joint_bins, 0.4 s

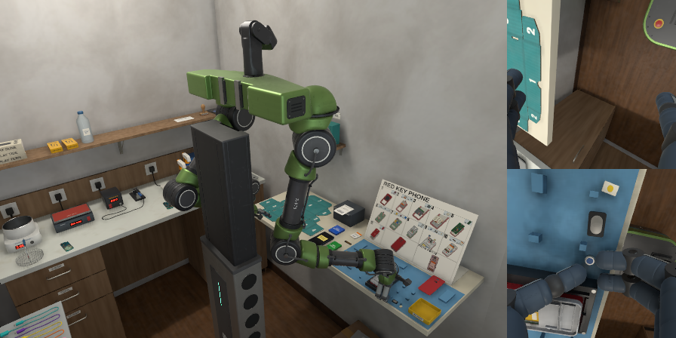R joints 36 -20 102 39 -60 114, 357 -340 907, 5 1 -100, -95 -29 -5, 8, tips 0 -13 129, 12 12 131, -12 12 131. L joints 8 -56 137 0 -94 0, 159 232 1010, 45 6 -89, -88 -13 -45, 126, tips 0 75 145, 12 -74 147, -12 -74 147. Torso joints 831. Base. Camera -588 -930 1931, 49 77 -41, 83 -56 -6

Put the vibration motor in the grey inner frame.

128 129 124 129 130 125 17 128 128 128 128 128 128 128 128 128 128 128 128 128 128 128 255 128 128 128 128 128 128 128 128 128 128 128 128 128
